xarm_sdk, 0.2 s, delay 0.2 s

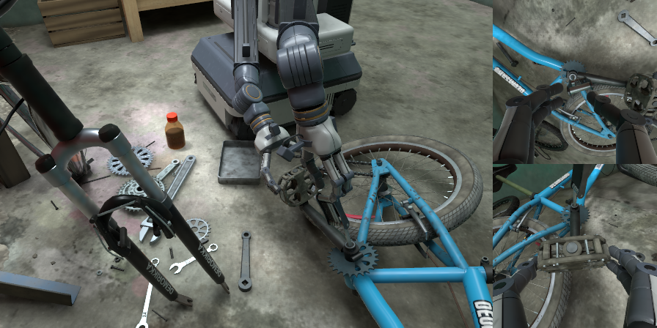R 295 643 207, -13 86 -50, 98 5 -17, 97, tips 0 -59 145, 12 55 147, -12 56 147. L 333 808 338, -18 29 -94, 7 -95 -31, 34, tips 0 26 146, 12 -25 147, -12 -25 147. Camera 681 1176 821, -32 -68 -66, -90 43 0
right.set_servo_cartesian([295.2, 643.1, 207.1, -161.4, -58.3, 76.7])
right.set_gripper_position(655)
right.move_thumb(0.0, -58.8, 145.5)
right.move_index(11.5, 55.2, 146.9)
right.move_middle(-11.5, 55.7, 146.8)
left.set_servo_cartesian([332.7, 807.8, 338.4, -161.9, 8.8, 6.8])
left.set_gripper_position(227)
left.move_thumb(0.0, 26.0, 145.7)
left.move_index(11.5, -24.7, 146.9)
left.move_middle(-11.5, -24.7, 147.0)

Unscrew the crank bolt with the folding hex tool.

right.set_servo_cartesian([295.0, 645.1, 208.3, -161.2, -58.5, 76.5])
right.set_gripper_position(556)
right.move_thumb(0.0, -21.7, 142.8)
right.move_index(11.5, 21.8, 144.4)
right.move_middle(-11.5, 21.6, 144.8)
left.set_servo_cartesian([332.4, 807.3, 338.3, -174.8, 19.1, -41.8])
left.set_gripper_position(228)
left.move_thumb(0.0, 26.1, 145.6)
left.move_index(11.5, -25.5, 146.9)
left.move_middle(-11.5, -24.8, 147.0)
